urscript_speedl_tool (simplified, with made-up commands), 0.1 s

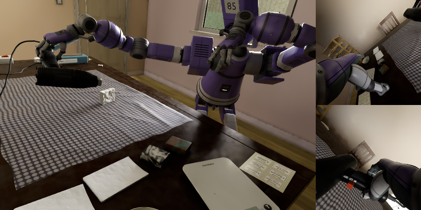R -441 225 895, -42 91 0, -65 -30 -70, 44, tips 15 17 125, 24 77 126, 6 76 123, -10 43 55. L 257 180 779, -2 97 -26, 64 21 74, 65, tips 50 -5 120, 26 -140 101, 5 -28 92, -9 -26 92. Camera 430, 4 41 91, 100 -9 0

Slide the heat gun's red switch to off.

right: speedl(in_tool([0.118, -0.079, -0.149, -0.35, 0.17, -0.35]), a=5)
right: rq_move(179)
right: set_thumb([0.000, 0.000, 0.000])
right: set_index([0.000, 0.000, 0.000])
right: set_middle([0.000, 0.000, 0.000])
right: set_ring([0.000, 0.000, 0.000])
left: speedl(in_tool([0.084, -0.022, 0.009, 0.23, -0.08, 0.37]), a=5)
left: rq_move(82)
left: set_thumb([-0.063, -0.003, 0.014])
left: set_index([0.000, 0.000, 0.000])
left: set_middle([0.000, -0.010, -0.015])
left: set_ring([-0.001, 0.003, -0.012])
